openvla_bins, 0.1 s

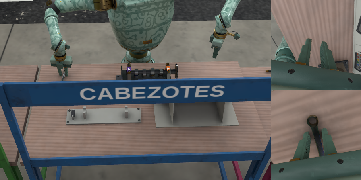R -411 -93 2002, -1 70 71, 100 6 -4, 25. L 429 -191 1869, -2 71 71, -41 64 -65, 20. Base. Camera 1359, 1 -71 -70

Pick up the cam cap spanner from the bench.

128 128 128 128 128 128 1 128 128 128 128 128 128 47 128 128 128
